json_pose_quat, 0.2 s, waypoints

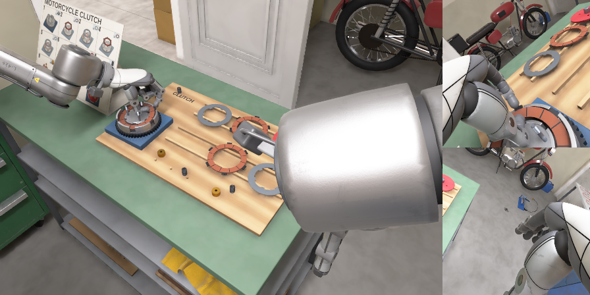R 535 -317 304, 0 0 -100, 100 0 0, 104, tips 9 -10 133, 25 112 135, 7 113 135, -11 113 131. L 619 315 61, 20 -14 -97, -97 12 -22, 4, tips 17 -36 122, 19 -65 123, 7 -48 74, -11 -44 65. Camera 283 -391 659, 45 55 -71, 76 -65 -2
{"right": {"position": [0.535, -0.317, 0.304], "rotation": [0.000, -0.707, -0.707, -0.001], "gripper": 0.104, "thumb": [0.009, -0.010, 0.133], "index": [0.025, 0.112, 0.135], "middle": [0.007, 0.113, 0.135], "ring": [-0.011, 0.113, 0.131]}, "left": {"position": [0.619, 0.315, 0.061], "rotation": [0.032, -0.654, 0.747, -0.119], "gripper": 0.004, "thumb": [0.017, -0.036, 0.122], "index": [0.019, -0.065, 0.123], "middle": [0.007, -0.048, 0.074], "ring": [-0.011, -0.044, 0.065]}}

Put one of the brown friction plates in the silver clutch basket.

{"right": {"position": [0.536, -0.318, 0.303], "rotation": [0.001, -0.707, -0.707, 0.001]}, "left": {"position": [0.618, 0.315, 0.062], "rotation": [0.032, -0.654, 0.746, -0.120], "gripper": 0.005, "index": [0.019, -0.066, 0.123], "middle": [0.007, -0.048, 0.073], "ring": [-0.011, -0.045, 0.065]}}
